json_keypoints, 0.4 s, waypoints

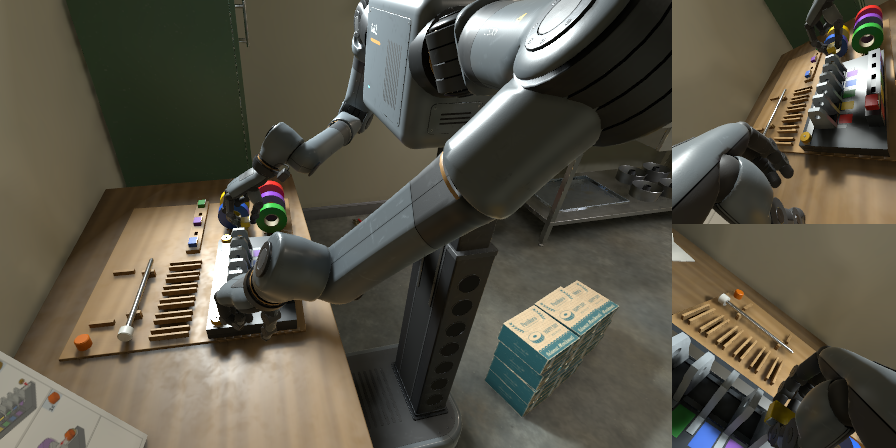R 423 -101 143, 0 1 -100, 100 -7 0, 17, tips 16 31 123, 25 64 124, 6 65 124, -14 42 56. L 418 280 182, 0 0 -100, -66 75 0, 32, tips 17 -22 123, 26 -71 125, 6 -72 125, -13 -41 67. Base. Camera 394 718 673, -20 -80 -56, -97 23 2
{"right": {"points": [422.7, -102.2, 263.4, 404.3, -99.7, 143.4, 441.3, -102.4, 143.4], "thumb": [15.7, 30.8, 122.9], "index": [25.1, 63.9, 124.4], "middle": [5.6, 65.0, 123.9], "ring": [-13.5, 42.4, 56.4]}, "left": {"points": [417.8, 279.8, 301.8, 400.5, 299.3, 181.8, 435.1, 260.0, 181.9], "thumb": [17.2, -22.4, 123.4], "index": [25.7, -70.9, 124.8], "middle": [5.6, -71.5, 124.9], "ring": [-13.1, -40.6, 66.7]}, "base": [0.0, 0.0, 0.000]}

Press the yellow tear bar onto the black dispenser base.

{"right": {"points": [355.4, 13.1, 253.4, 344.1, 16.1, 133.4, 366.6, 14.7, 133.4], "thumb": [21.3, 66.1, 106.6], "index": [23.1, 45.0, 117.3], "middle": [5.6, 48.7, 116.9], "ring": [-13.4, 42.4, 56.3]}, "left": {"points": [417.6, 279.9, 302.0, 400.2, 299.4, 182.0, 435.0, 259.8, 182.1], "thumb": [17.0, -21.8, 123.4], "index": [25.6, -71.4, 124.7], "ring": [-13.2, -40.6, 66.8]}}
